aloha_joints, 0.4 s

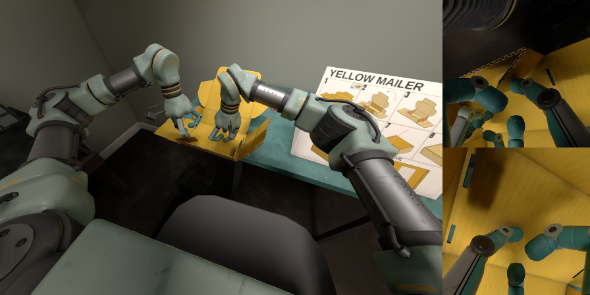R joints 88 -5 -84 72 -129 110 139, 498 134 16, 2 9 -100, 13 99 9, 10, tips 0 1 145, 16 9 108, -16 9 108. L joints 83 54 -69 105 -119 125 96, 441 260 58, -14 -23 -96, 5 97 -23, 10, tips 0 0 147, 17 -9 109, -17 -10 109. Torso joints 250. Base. Head 17 49. Camera 98 25 442, 63 19 -75, 30 -96 0
[1.440, 0.948, -1.209, 1.832, -2.083, 2.174, 1.671, 0.07, 0.000, 0.000, 0.147, 0.017, -0.009, 0.109, -0.017, -0.010, 0.109, 1.540, -0.093, -1.458, 1.261, -2.252, 1.916, 2.429, 0.07, 0.000, 0.001, 0.145, 0.016, 0.009, 0.108, -0.016, 0.009, 0.108, 0.250, 0.000, 0.000, 0.000, 0.300, 0.851]

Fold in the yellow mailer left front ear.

[1.461, 0.944, -1.233, 1.823, -2.056, 2.174, 1.651, 0.07, 0.000, -0.002, 0.146, 0.017, -0.009, 0.109, -0.017, -0.010, 0.109, 1.527, -0.097, -1.469, 1.252, -2.255, 1.912, 2.425, 0.16, 0.000, -0.020, 0.154, 0.017, 0.009, 0.108, -0.016, 0.009, 0.108, 0.248, 0.000, 0.000, 0.000, 0.300, 0.851]
